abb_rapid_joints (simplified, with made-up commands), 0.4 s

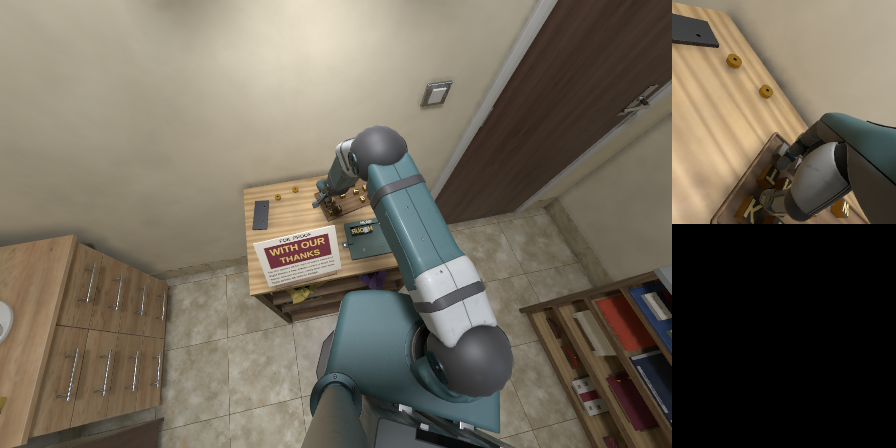R joints -36 70 87 -6 -5, 528 357 49, -8 -12 -99, 76 63 -14, 17, tips 15 25 124, 15 69 125, 6 44 74. Torso joints 879. Base. Head 14 63. Camera 1 189 950, 44 11 -89, 24 -97 0
MoveAbsJ [-36.1,70.1,86.7,-5.8,-4.5], v10, fine, tool0;
g_MoveTo 17.0;
Set_thumb [14.9,24.5,124.3];
Set_index [15.3,69.3,125.4];
Set_middle [6.3,43.7,73.9];
Set_torso [878.8];
Set_base [0.0,0.0,0.0];
Set_head [14.0,63.3];

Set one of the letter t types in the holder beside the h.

MoveAbsJ [-35.2,70.5,87.1,-7.1,9.4], v20, fine, tool0;
g_MoveTo 17.2;
Set_thumb [15.0,24.3,124.3];
Set_index [15.2,68.6,125.3];
Set_middle [6.2,43.9,74.0];
Set_base [-0.1,0.0,0.0];
Set_head [13.9,63.2];
